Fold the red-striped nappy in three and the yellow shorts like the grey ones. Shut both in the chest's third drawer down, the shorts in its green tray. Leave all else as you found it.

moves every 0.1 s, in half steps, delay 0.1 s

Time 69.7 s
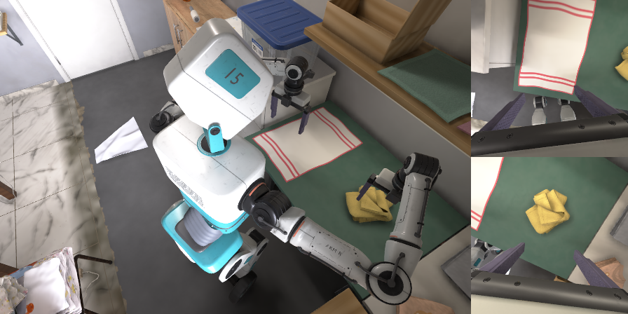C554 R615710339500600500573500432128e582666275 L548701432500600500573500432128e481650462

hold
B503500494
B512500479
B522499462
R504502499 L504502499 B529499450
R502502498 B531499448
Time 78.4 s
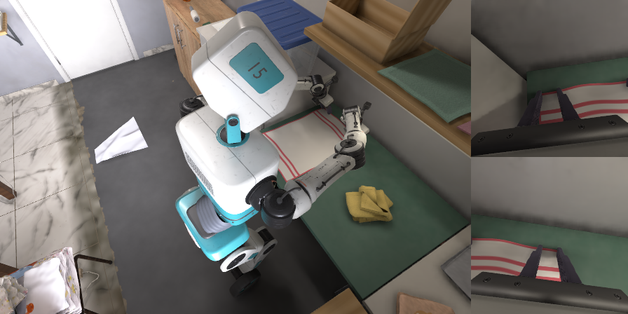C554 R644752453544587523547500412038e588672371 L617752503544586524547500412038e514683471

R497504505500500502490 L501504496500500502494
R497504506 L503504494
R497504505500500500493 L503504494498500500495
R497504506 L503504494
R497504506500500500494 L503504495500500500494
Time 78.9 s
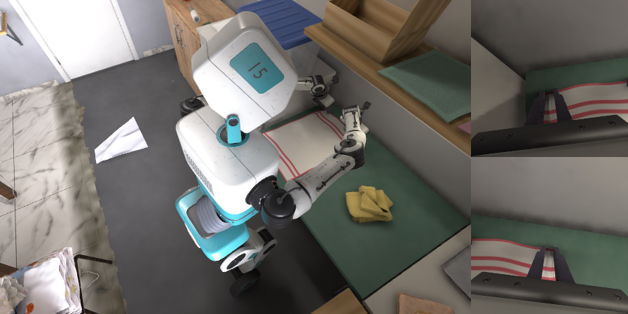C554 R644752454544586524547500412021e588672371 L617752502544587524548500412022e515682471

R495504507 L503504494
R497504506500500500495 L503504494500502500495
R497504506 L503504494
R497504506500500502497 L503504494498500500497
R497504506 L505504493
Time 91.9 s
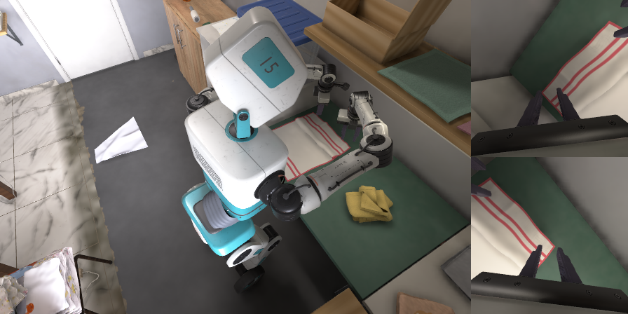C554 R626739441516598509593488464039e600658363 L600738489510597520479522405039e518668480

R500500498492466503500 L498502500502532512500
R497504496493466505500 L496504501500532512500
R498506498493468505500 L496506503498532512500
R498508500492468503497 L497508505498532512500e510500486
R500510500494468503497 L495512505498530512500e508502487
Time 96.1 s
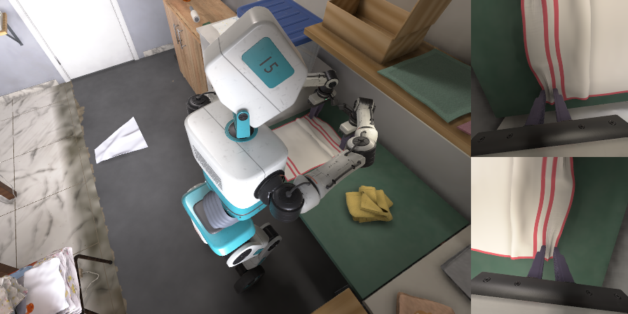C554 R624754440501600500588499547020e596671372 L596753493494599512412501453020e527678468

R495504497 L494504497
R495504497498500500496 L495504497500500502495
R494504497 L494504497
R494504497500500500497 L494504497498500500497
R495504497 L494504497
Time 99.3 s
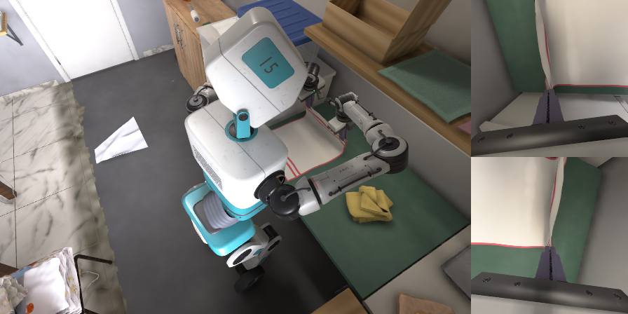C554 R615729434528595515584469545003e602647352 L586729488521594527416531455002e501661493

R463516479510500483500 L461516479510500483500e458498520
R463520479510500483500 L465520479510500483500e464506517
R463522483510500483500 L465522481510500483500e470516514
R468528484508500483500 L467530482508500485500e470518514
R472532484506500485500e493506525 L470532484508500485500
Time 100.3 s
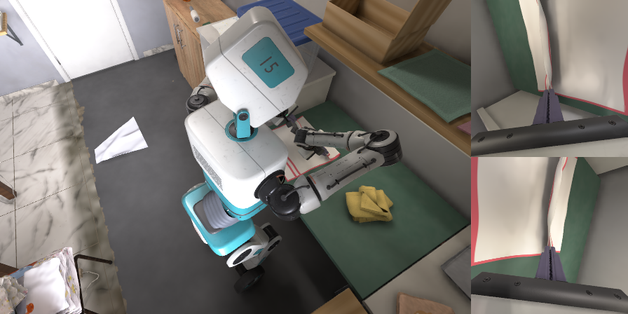C554 R596744424556577530568436537003e600648358 L567744478549576542432564464002e484670501

R483522490505500491500 L483522490505500491500
R487520492503500494500 L487518492503500494500
R489516493503500494500 L489514493503500495500
R491510495 L494510497504500497500
R495506497 L498508498502500498500
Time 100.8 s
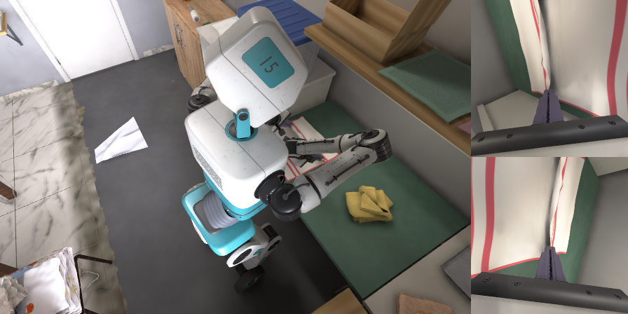C554 R592750422562571533563430534003e599655365 L563749476554571545437570466002e483677501

L498504498
hold
hold
hold
R504498501500500498510 L504496501500500500510
R506494503500500498516 L506492503500500500516
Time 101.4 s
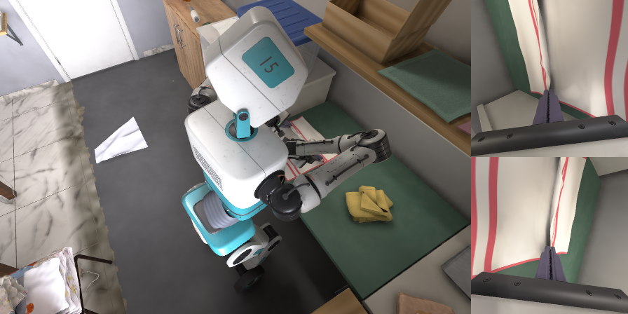C554 R592750422562571533563430534003e598656366 L563750475555570545438570466002e483678501

R506492503 L506492503
R506492503502500500525 L506494503500500500517
R506494503 L506494503
R506494503500500500513 L506494503500500500509
R506492503 L506492503
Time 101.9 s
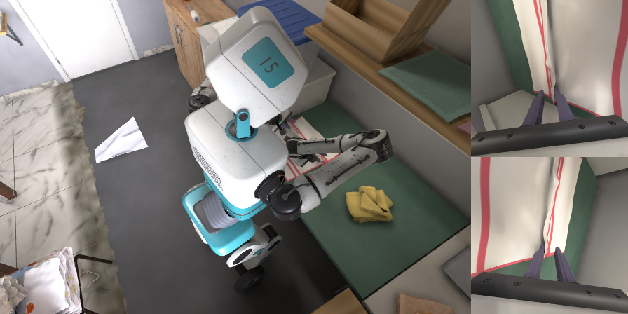C554 R593748423562570534562429533036e599655365 L565748476555570545437570466036e483676501

R505494503 L506492503
R503496504
R500498502
R496498499 L496498499
R491498495500500502500e496492503 L491496495
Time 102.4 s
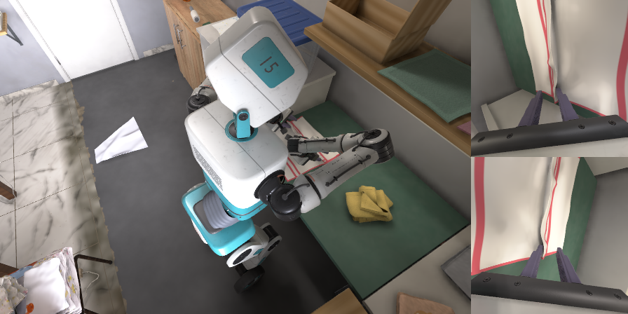C554 R594747424563570534562429533037e599654364 L566747477555570545437570466036e483676501

R485494492498500502500 L485494492498500502500
R478490487497500505500 L476492489499500504500
R467488482497500506500 L468488484497500506500
R461484479495500511500 L461484481495500509500e490478503
R459480477490500516500 L459480479490500516500
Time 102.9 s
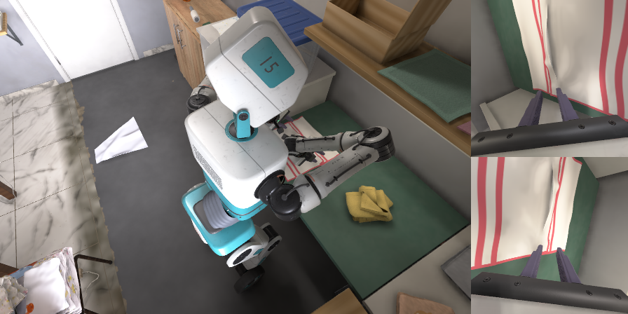C554 R588744420559574532565433535037e598651364 L559744473552573544435567465036e481674502

R459478477487502520500 L457478478487502522500
R459480477487502524500 L457480478485502524500
R461482477487500526500 L459482479485500524500
R461486479485500526500 L459486479485500524500
R459490479485500526500e507490475 L459492479483502525500
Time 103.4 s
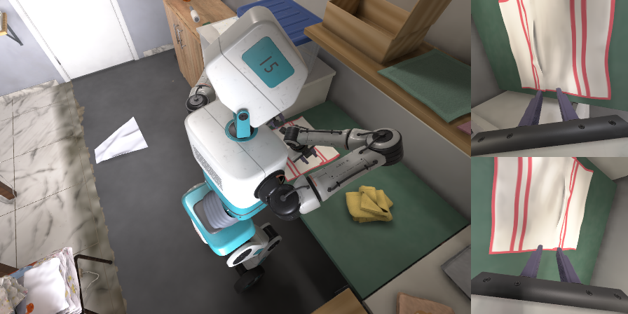C554 R576739414542588522578453541037e600646357 L547739467536587533423548459036e477666503

R455498478487500526500e505496481 L457498480481502525500
R454504476487500526500 L455504478481502525500
R454512476487500526500 L452510476481500523500
R457516478487500524500 L452516476481500521500
R457520478487500522500 L455520478480502519500
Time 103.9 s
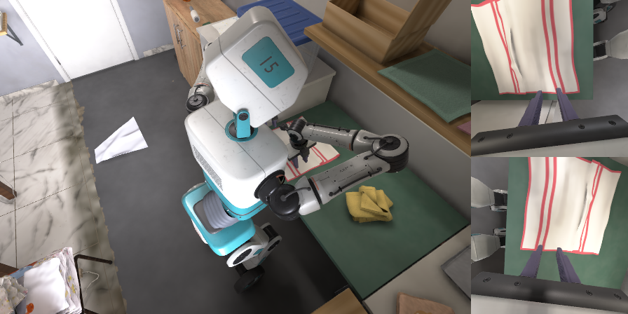C554 R564740407519598511586479546037e602646352 L535740461516597516414521453036e472664503

R459522479487500522500 L457522482482502519500
R467520482491500519500 L464520485484500516500
R474518485492500515500 L472518486488500512500
R483512490495500509500 L483512490493500507500
R491506495497500505500 L489508495497500505500
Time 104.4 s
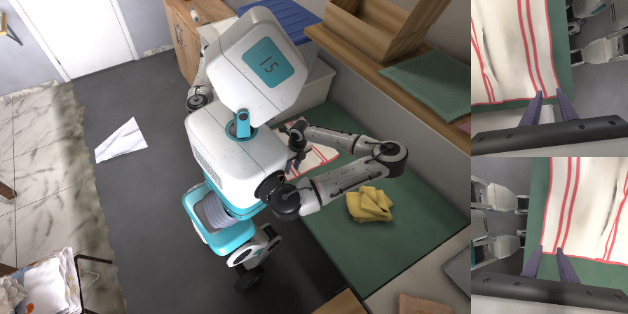C554 R554745402501600501588498547037e604653352 L525745456502600501412502453036e467667504

R495504497
hold
R500500500
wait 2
R505498503 L504498501
R509496507500500500497 L510496503498500500497
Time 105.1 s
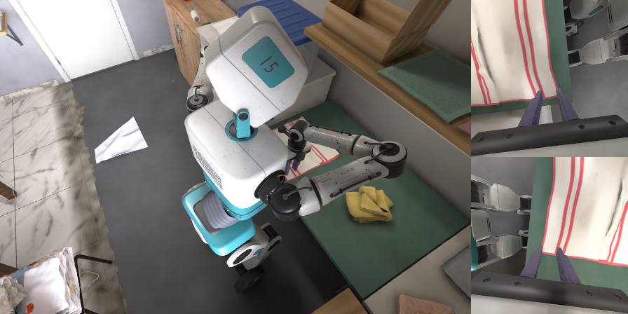C554 R554745402500600500588500547037e604654352 L524745456500600500412500453036e467668504

R517496510 L521494505e512492498
R524494515e501494492 L530494510500500500500e522488497
R533490522500500500494e501492492 L540492513
R542490528500500500492e503496492 L549490515500500500491
R549492532 L555490517
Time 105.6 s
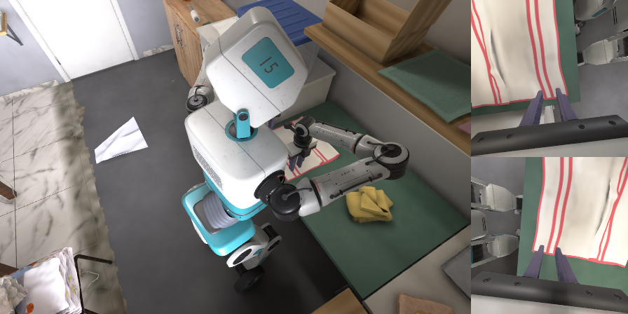C554 R560743406500600500588500547025e604653351 L532744459500600500412500453026e472666504

R551494531502500500497 L559492520502500500496
R551496531 L560498522
R551498533500500500497 L558500522500500498497
R551500535 L558500522
R551500535500500498497 L558500522500500498497
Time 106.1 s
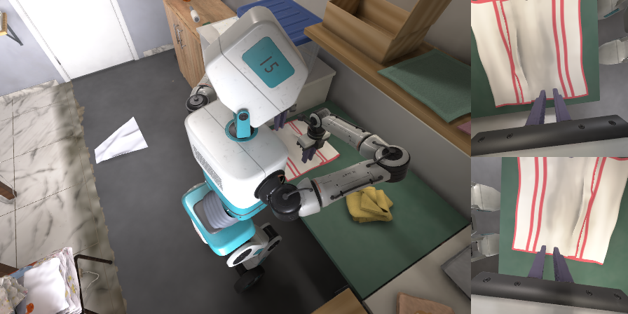C554 R575742416499600500588501547020e605655349 L548742464500600500412499453019e482665501

R551500533e496504515 L560500522
R551502533e496504515 L558500524
R553502535e496506515 L556502525
R553504533e496510517 L556504525
R549512530e498514512 L552512523
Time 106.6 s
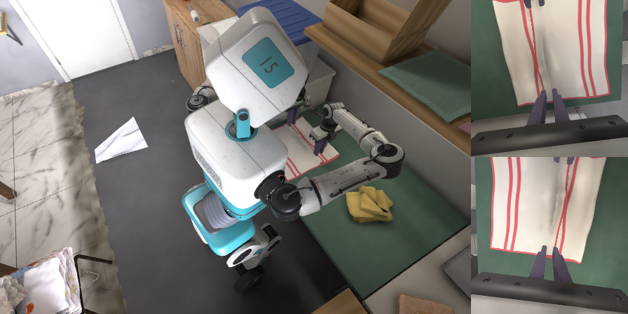C554 R589743425500600499588501547017e604657354 L564743471500600499412499453016e493667498

R542520525502500500497e498518514 L543520522502500500497
R530526516 L531528518502500500497
R519526509 L519528509
R509522505 L509520505500500498497
R502514502 L502512502500500498497
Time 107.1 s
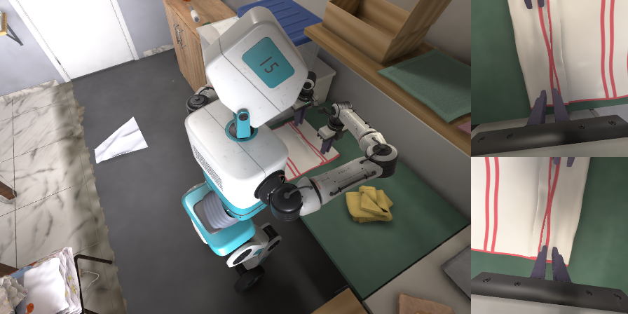C554 R598748430499600500588501547014e604662357 L573748475499600500412499453016e501670493

L500506502
R500502500
hold
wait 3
R501508496 L498508498
R501514492 L498514498
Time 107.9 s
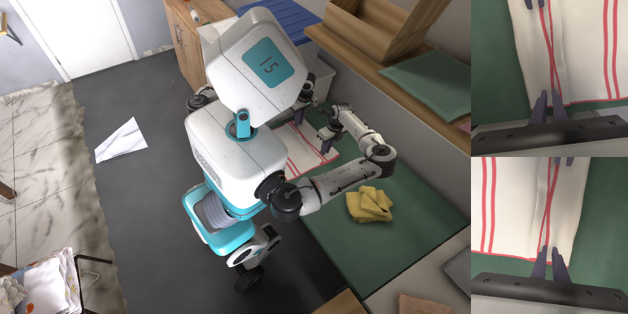C554 R598750430500600500588500547014e604663358 L574750476500600500412500453013e501671494

R497514492 L495514497e500500502
R494508497 L494510497
R494504497 L494504497
R494502497 L494502497
R495498497 L494498497
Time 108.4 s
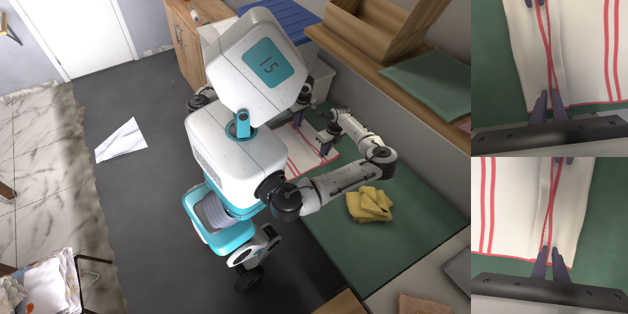C554 R597753428500600500588500547014e604664357 L572753475500600500412500453013e501672494

R495494497 L494494497
R494492497 L494492497
R494492497 L495492497
R494490497 L494492497
R491490495 L491490495
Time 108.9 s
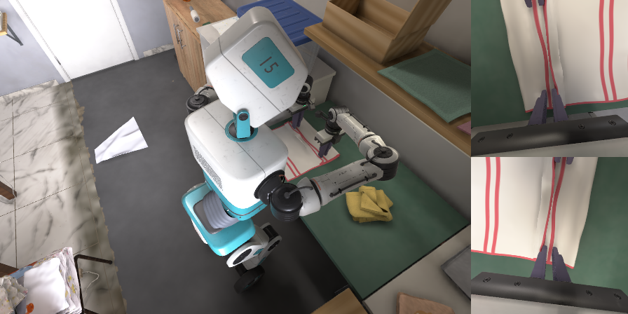C554 R596751428500600500588500547014e604664356 L571751474500600500412500453013e499671495

R489492495 L491490495
R489494493 L489492493
R485496492 L485496492
R481498491 L481498491
R478500489e500492498 L476502487
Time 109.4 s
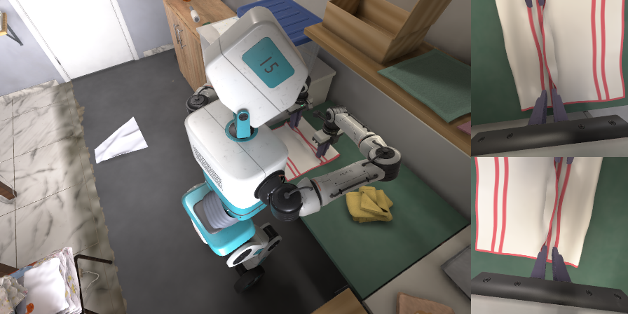C554 R592749426500600500588500547014e605662354 L567749472500600500412500453013e497670496

R474502485e500492498 L474504485
R469504482e501492494 L470504484
R465504481 L465504483
R461502479 L461502479
R459498477500500500507 L457498478500500502507
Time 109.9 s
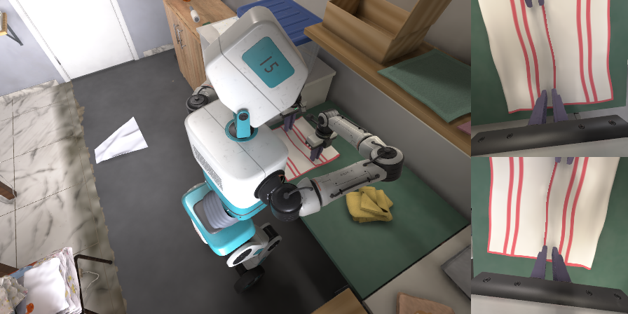C554 R584750422500600500588500547014e605660353 L560750468501600500412501453013e492670498

R456490474 L451490481e471484510
R453484470498500500513 L447484483500500500513e465484511
R449480467 L443480480
R443480466500500500517 L436480479498500500504
R438486462e497482496 L432486477
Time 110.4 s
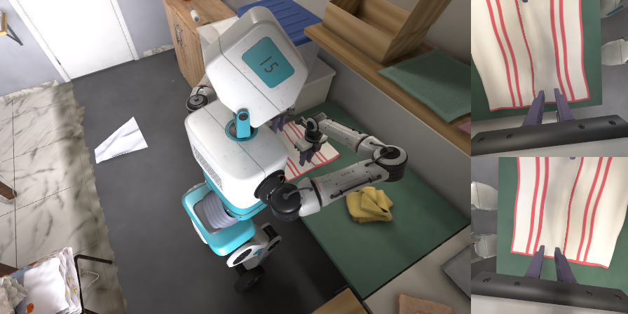C554 R572747414500600500588500547027e605657351 L546747462501600500412501453026e482667502

R436492460e496484503 L430492475500500502500
R442498464498500502500e495492509 L434498479
R453502468e497492506 L445500483
R466504476e497498506 L458504490
R480504485 L471504496
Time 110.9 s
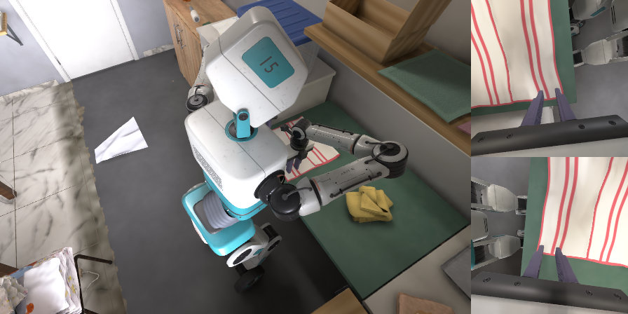C554 R555745403500600500588500547031e604653352 L527745456501600500412501453030e470666504

R491502491 L486502500
hold
R500500500
hold
L500502500
R500506500 L500506500
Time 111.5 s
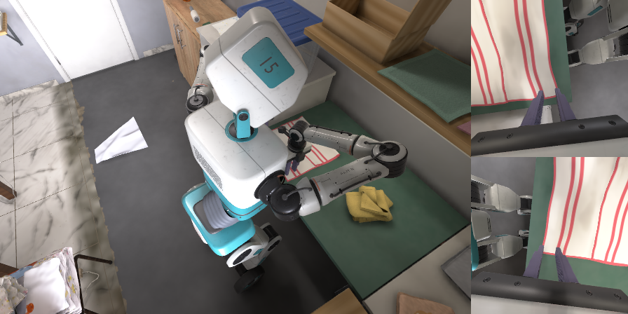C554 R553745402500600500588500547031e604653352 L524745456500600500412500453030e467667504

R500512502500500500503 L500512500500500500503
R500520502 L500520498
R502524502500500500505 L500524498500500500505
R502526502 L502526498
R502526502 L500526498500500500506
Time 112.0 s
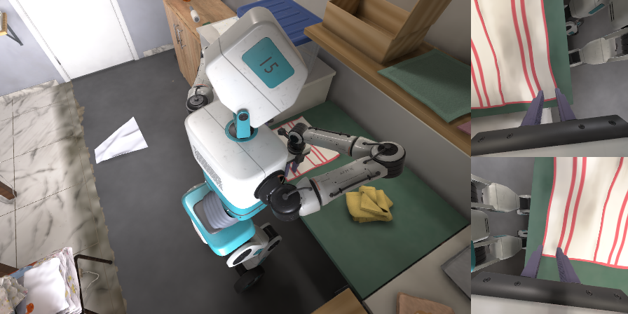C554 R553749402500600500588500547036e604656353 L524749456500600500412500453030e468669504

R502522502 L500520500
R502514502 L502514500
R500506500
hold
R500504500500500500495 L500506498498500500494
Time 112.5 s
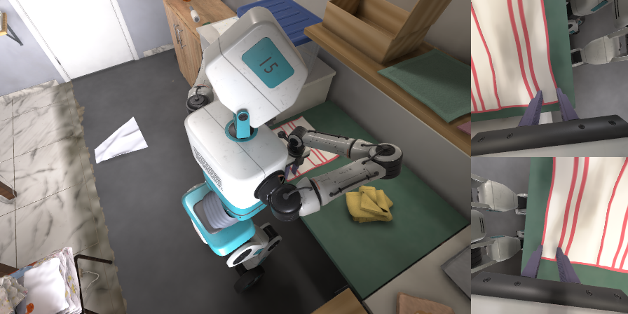C554 R554754402500600500588500547036e604659354 L524754456500600501412500453036e469671504

hold
hold
hold
hold
hold
R500504500500500500494 L500506500500500500494
